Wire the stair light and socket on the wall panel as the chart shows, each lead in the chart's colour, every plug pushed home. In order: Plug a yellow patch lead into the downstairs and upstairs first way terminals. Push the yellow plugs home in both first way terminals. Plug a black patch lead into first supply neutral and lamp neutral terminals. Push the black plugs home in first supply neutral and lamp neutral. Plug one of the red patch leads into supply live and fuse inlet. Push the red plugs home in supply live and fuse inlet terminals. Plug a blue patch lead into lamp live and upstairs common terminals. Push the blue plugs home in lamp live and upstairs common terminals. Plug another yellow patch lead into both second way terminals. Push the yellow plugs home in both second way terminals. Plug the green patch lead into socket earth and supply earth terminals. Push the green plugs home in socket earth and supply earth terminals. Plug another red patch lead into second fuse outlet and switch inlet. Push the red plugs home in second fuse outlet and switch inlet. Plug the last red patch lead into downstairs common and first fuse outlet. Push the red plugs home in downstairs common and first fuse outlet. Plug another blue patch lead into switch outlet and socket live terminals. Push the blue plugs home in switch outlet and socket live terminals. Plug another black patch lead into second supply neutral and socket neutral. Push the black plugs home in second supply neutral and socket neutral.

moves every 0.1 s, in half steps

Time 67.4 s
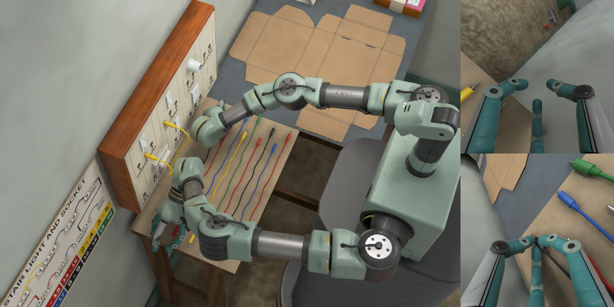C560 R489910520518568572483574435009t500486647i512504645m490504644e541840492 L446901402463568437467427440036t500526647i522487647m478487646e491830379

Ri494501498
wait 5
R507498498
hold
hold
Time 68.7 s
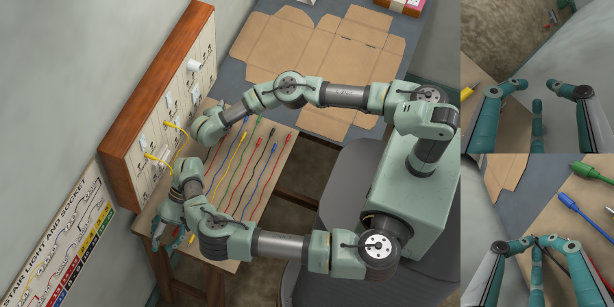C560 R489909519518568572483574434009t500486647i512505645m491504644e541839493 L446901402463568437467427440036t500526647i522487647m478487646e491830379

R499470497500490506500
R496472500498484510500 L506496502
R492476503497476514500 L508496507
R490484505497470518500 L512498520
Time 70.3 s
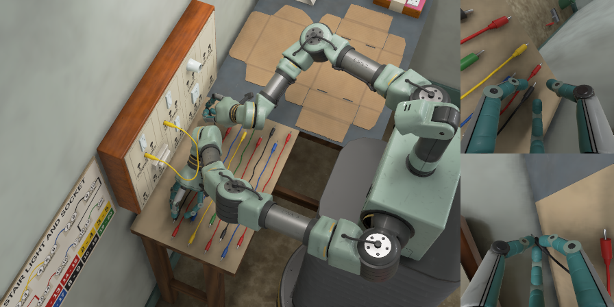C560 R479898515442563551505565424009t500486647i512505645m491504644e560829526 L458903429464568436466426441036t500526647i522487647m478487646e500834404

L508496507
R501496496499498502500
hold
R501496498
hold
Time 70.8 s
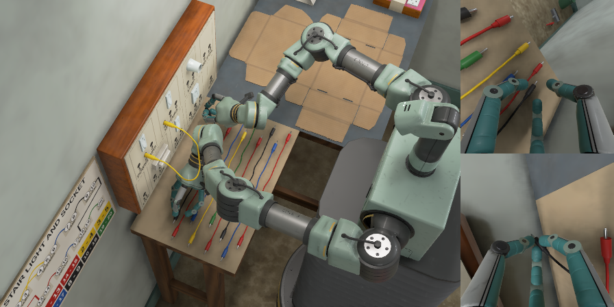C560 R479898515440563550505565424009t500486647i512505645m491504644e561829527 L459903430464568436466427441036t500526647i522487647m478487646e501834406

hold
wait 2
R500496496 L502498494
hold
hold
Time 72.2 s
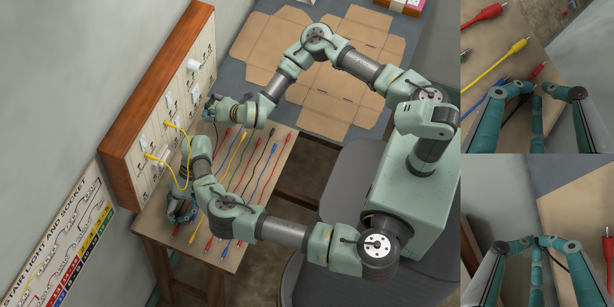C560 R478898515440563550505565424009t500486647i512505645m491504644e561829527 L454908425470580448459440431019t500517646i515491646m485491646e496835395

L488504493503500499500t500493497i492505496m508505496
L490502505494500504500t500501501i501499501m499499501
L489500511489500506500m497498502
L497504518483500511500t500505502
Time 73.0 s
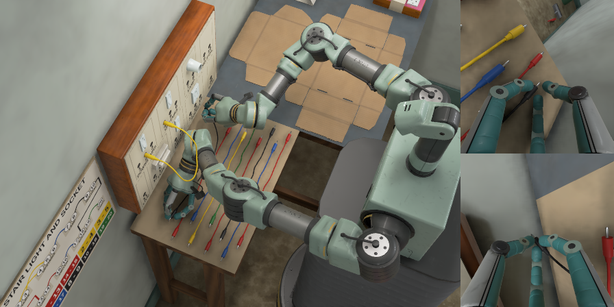C560 R478898515440563550505565424009t500486647i512505645m491504644e561829527 L452910430464569437465428441019t500518647i516494646m485494646e505841409

Li500496501
Li500495501m498496501
Li500494501m498495501
Lm498494502
Lt500495500i491502500m508502500
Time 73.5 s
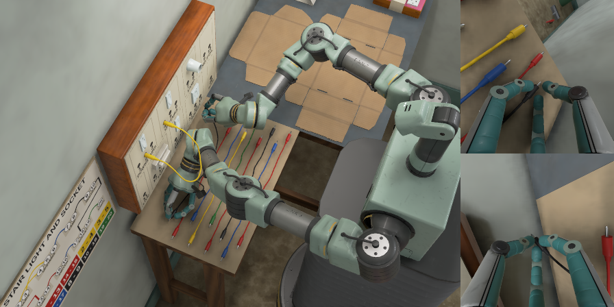C560 R479898515440563550505565424009t500486647i512505645m491504644e561829527 L452910430463568436466427441019t500518647i516494646m485494646e506842411

Li485505493m514505493
L505502498i487505493
Li492501496m509501496
Li493498498m507498498
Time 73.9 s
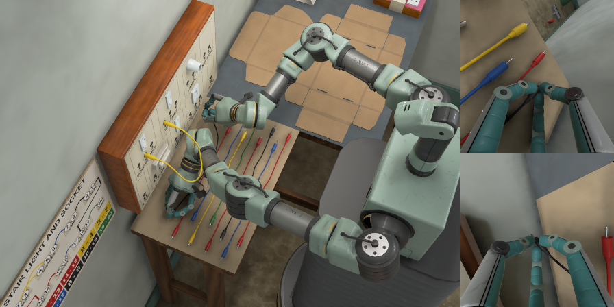C560 R478898515440563550505565424009t500486647i512505645m491504644e561829527 L452911431464568437465427441008t500514647i511498644m490497644e506843411

hold
hold
hold
hold
hold
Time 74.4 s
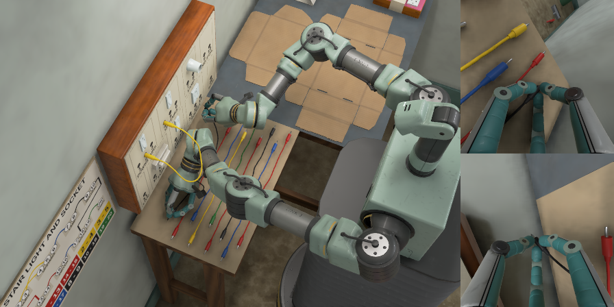C560 R478898515440563550505565424009t500486647i512505645m491504644e561829527 L452910431463568437465427441008t500514647i511496645m489496644e506843411

L506486496
L509474493
L512454492
L514444491
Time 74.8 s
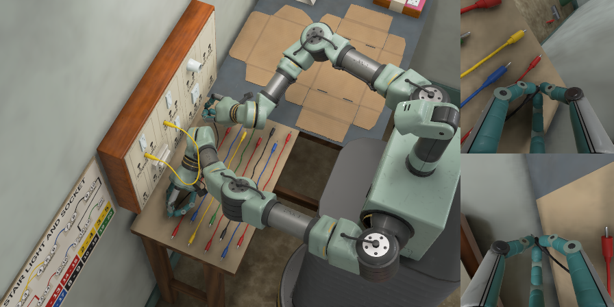C560 R478898515440563550505565424009t500486647i512505645m491504644e561829527 L454906430463568437465427441009t500514647i511495645m489495645e504840408

L514442491
L513452490
L509468493
L506482496
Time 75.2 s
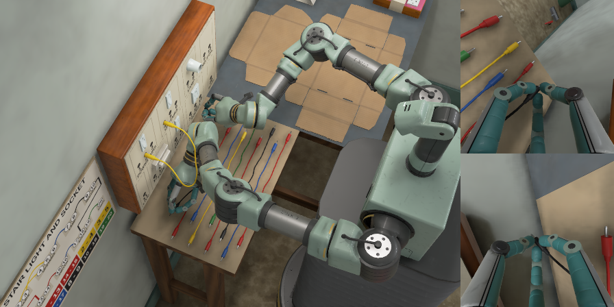C560 R478898515440563550505565424009t500486647i512505645m491504644e561829527 L455898429463568437465427441009t500514647i511495645m489495645e500833404

hold
hold
hold
R509492495499498502500 L518492498504504501500
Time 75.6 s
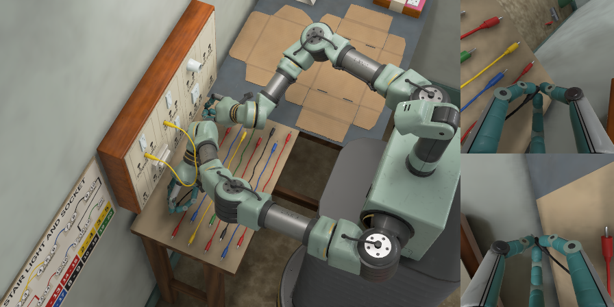C560 R478898515440563550505565424009t500486647i512505645m491504644e561829527 L455898429463568437465427441009t500514647i511495645m489495645e500832404

R519486490497496503500 L534488501507510503500
R531476486496492505500 L559478504515518506500
R539466483493488508500 L576470508519524505500
R543456485490484509500 L589458514524528505500
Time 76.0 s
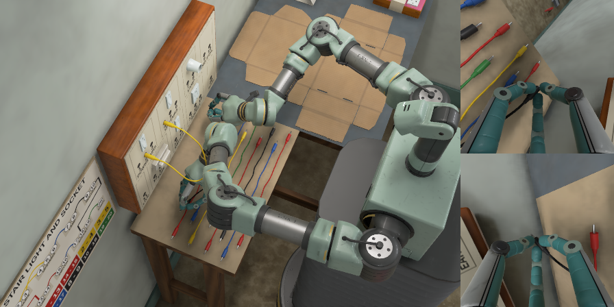C560 R484894512435562544507563422009t500486647i512505645m491504644e565827531 L466895431454572449460431439009t500514647i511495645m489495645e496826397

R541450484487484510500 L591446521526530506500
R536442486489484511500 L583432528528532507500
R529436488489484511500e548462536 L572422537528532507500
R525432491489482511500 L559414542528534507500
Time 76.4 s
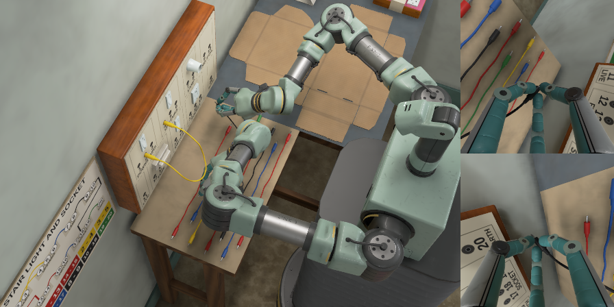C560 R490883510427560532512557419009t500486647i512505645m491504644e575822539 L480883438442577472451440437009t500514647i511495645m489495645e493815392

R521430491487482510500 L550410543528534507500e497458481
R520430493487482510500 L541406544529534509500e497462480
R516428493487484510500 L538404545529532509500e494472476
R515430495489484511500 L534404545529532507500e496476477
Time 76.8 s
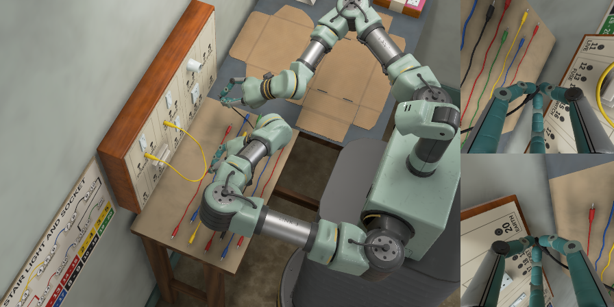C560 R493871509421558519517552416009t500486647i512505645m491504644e585815544 L487866447435576499440448439009t500514647i511495645m489495645e493806388

R513428494489482511500 L531404547528534507500e496482477
R515430495489482511500 L527404547527534508500e494492476
R512428496487482510500 L525402546527534508500
R512426496487484510500 L524402548529534509500
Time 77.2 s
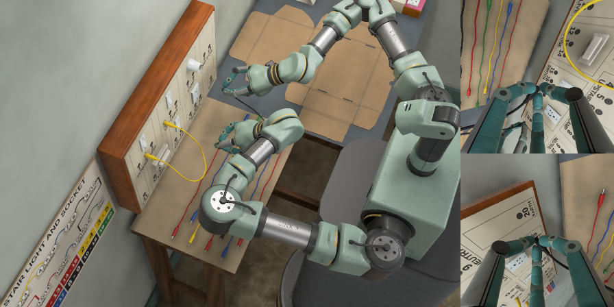C560 R495858508416553506523547415009t500486647i512505645m491504644e595810548 L492848457434571526430455445009t500514647i511495645m489495645e492802384

R510428495487484510500 L524406548529534507500
R510430495489482511500 L521406549529534509500
R509428495489482511500 L520406553529534509500
R508428497489482511500 L517408556529534509500
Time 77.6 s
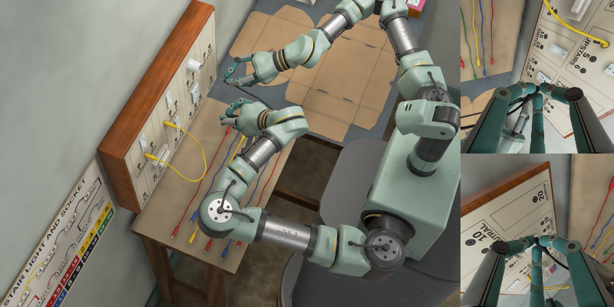C560 R496846507412548493530543414009t500486647i512505645m491504644e604806550 L495831468439560551421460453009t500514647i511495645m489495645e491803381

R507428498487484510500 L513416561529534507500e494552500
R503430499487484510500 L499434564529534507500e495572502
R497432501489484511500 L482458568529534507500e496590500
R487438506489484511500 L457486565527532508500
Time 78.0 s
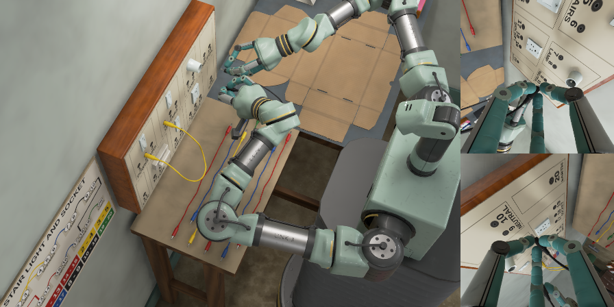C560 R496833508411541481536538415009t500486647i512505645m491504644e610801551 L495820481450547573414464464009t500514647i511495645m489495645e490813382

R477444510490484509500 L440510560525530508500
R469458514493488508500 L432526546520522508500
R464470514496492505500 L435530535515516506500
R470482512497496503500 L451524521509508504500
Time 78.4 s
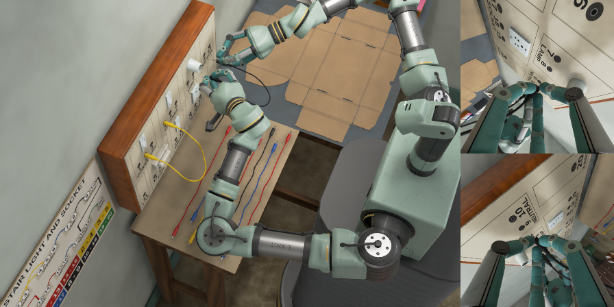C560 R490826510411536473540536416009t500486647i512505645m491504644e610794549 L483824490459537583411464472009t500514647i511495645m489495645e491828379

R477488510 L467514513
R488494504 L485506505
R494496500 L495500502
hold
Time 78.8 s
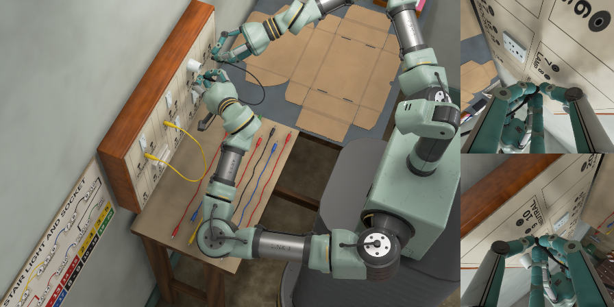C560 R488825512411535472540535416009t500486647i512505645m491504644e607791548 L479826492459536584411464472009t500514647i511495645m489495645e491831378

hold
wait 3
R502500494 L501498496
L501498496502502501500
hold
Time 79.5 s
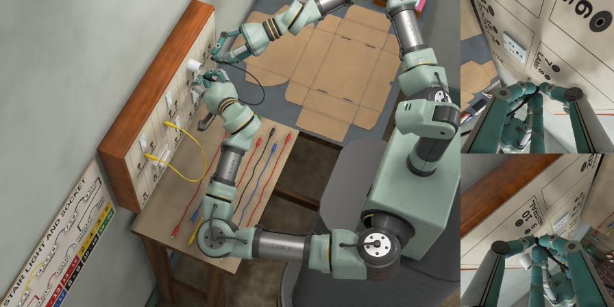C560 R487826512411535472540536416009t500486647i512505645m491504644e607791548 L479826492459536584411464472009t500514647i511495645m489495645e491831378

hold
L501496496500500500500
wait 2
R500496496 L499496497
R496496499 L496496499499500497500
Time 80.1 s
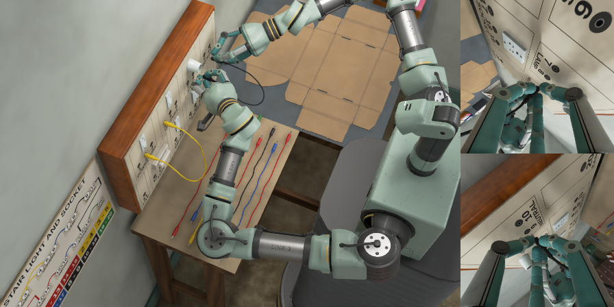C560 R487826512411535472540535416009t500486647i512505645m491504644e607791548 L479826492460535584411464472009t500514647i511495645m489495645e491831378

R494494500 L489496500
R491494501 L487494501500502496500
R491494501 L487496501
R491498501 L487494501
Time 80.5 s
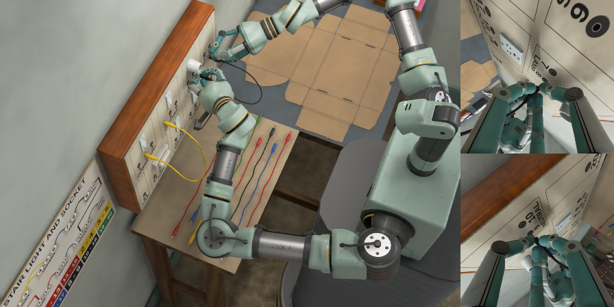C560 R486825512411535472540535416009t500486647i512505645m491504644e605789547 L477826493461537585410466473009t500514647i511495645m489495645e491830378

L489496500501500498500
L494496500
hold
hold
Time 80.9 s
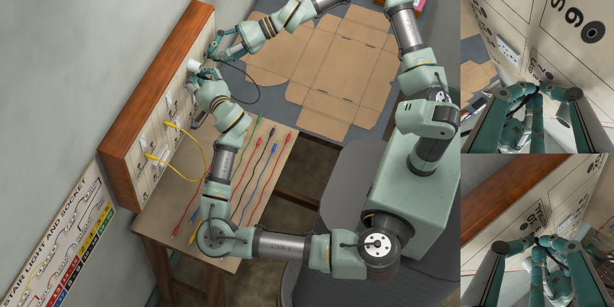C560 R485825513411535472540536416009t500486647i512505646m491504644e604788547 L475825493462537585410467473009t500514647i511495645m489495645e491830378

L501496498
hold
hold
hold
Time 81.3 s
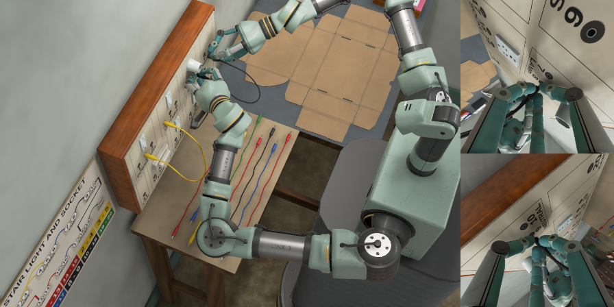C560 R485825513411535472540536416009t500486647i512505646m491504644e604788547 L475825493462537585410467473009t500514647i511495645m489495645e491830378

R499498497 L499498497
R496496499 L496498499
R493496497 L494498500
R492498499 L494498500
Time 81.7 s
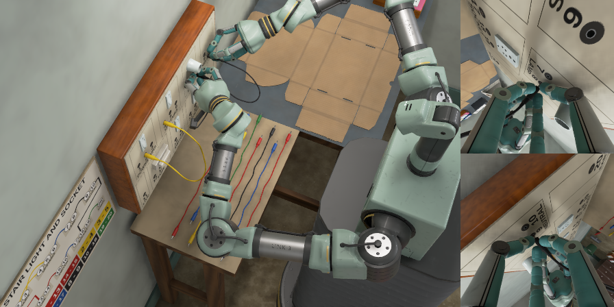C560 R484825513411535472540535416009t500486647i512506646m491505644e604787546 L475825493462537585409467473009t500514647i511494645m489495645e491830378

R492498499 L496498500
R492498499
Ri493498497
Ri494499498 Lt500502501
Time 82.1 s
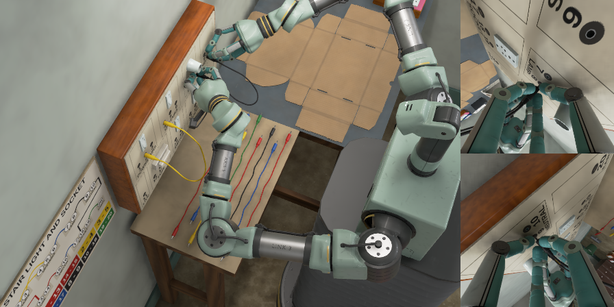C560 R483825514411535472540536416008t500487647i511506645m492505644e602785545 L474825494462537585409467474009t500513646i511494645m489494645e491830379

Rm506498497
Lt500503501
Rm506497497
Ri495500498 Lt500504501
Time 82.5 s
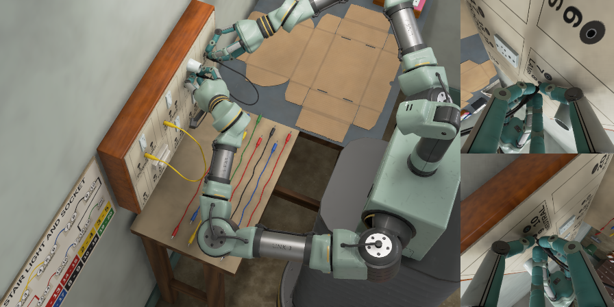C560 R483825514411535472540535416008t500487647i511506645m492505644e602785545 L474825494462537585409467474009t500513646i511494645m489494645e491830379

Ri496500499m505498498 Lt500503501i495501498m505501498
Ri499500499m502500499 Lt500501500i498500499m502500499
Rt500499500i501500500m499501500 Li501500500m499500500
Rt500497500i502501500m498502500 Lt500502500i502499500m498499500
